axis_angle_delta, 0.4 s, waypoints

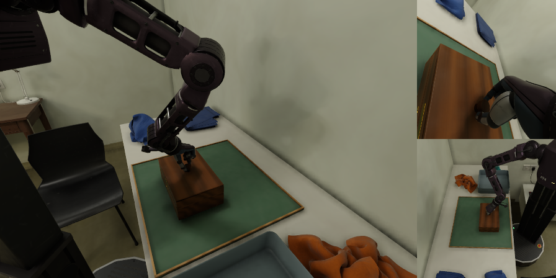R 290 -300 118, -2 -26 -97, 100 -9 0, 13, tips 12 22 104, 13 56 105, 5 38 53, -9 36 47, -18 35 43. Base. Camera -273 -538 573, 84 23 -49, 25 -97 -3

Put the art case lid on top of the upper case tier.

position: -0.1 0.0 -0.3; gripper: 1.6; thumb: 0.0 -0.3 0.0; index: 0.0 0.3 0.0; middle: 0.0 0.0 0.1; ring: 0.0 0.0 0.0; little: 0.0 0.0 0.0
base: 0.0 0.0 0.0
